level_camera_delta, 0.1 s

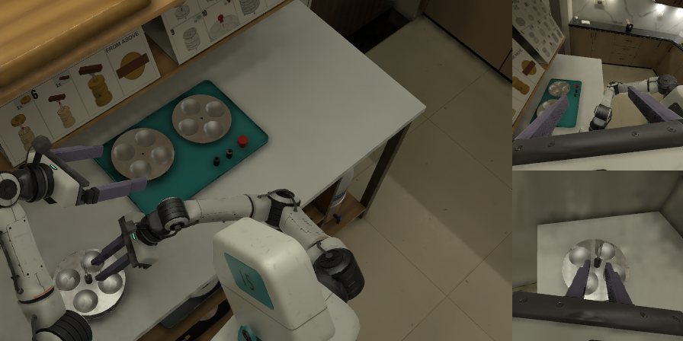R -228 1592 677, -67 70 -25, -35 0 94, 32. L -160 1187 721, 69 50 52, 69 -27 -67, 128. Base. Camera 2466, 8 85 52, 100 -10 0

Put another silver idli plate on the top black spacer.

R503498501500500500500 L500500500
